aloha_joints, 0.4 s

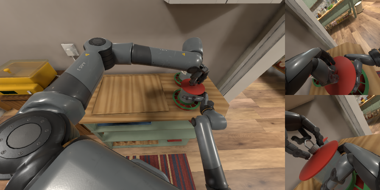R joints 2 12 -21 108 9 -28 84, 625 -73 852, 46 85 -26, 88 -48 0, 96, tips 16 -16 120, 29 105 124, 6 99 125, -17 99 122. L joints 87 42 -78 96 74 -54 37, 622 -68 940, -2 0 -100, -74 67 1, 34, tips 17 -21 123, 26 -72 124, 6 -72 124, -13 -40 66. Torso joints 554. Base. Head 25 49. Camera 120 33 1311, 59 27 -76, 42 -91 0
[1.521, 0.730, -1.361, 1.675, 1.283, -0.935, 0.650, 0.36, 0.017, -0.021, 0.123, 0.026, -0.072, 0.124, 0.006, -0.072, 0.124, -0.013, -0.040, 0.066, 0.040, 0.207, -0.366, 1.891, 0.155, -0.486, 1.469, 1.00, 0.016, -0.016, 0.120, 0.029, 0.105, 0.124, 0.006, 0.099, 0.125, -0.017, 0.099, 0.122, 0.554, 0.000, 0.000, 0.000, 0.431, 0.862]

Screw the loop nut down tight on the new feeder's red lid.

[1.580, 0.578, -1.418, 1.650, 1.012, -1.375, 1.551, 0.36, 0.017, -0.021, 0.123, 0.026, -0.072, 0.124, 0.006, -0.072, 0.124, -0.013, -0.040, 0.066, 0.039, 0.207, -0.367, 1.889, 0.157, -0.485, 1.467, 0.91, 0.015, 0.000, 0.123, 0.030, 0.088, 0.128, 0.007, 0.097, 0.125, -0.018, 0.097, 0.122, 0.553, 0.000, 0.000, 0.000, 0.430, 0.862]
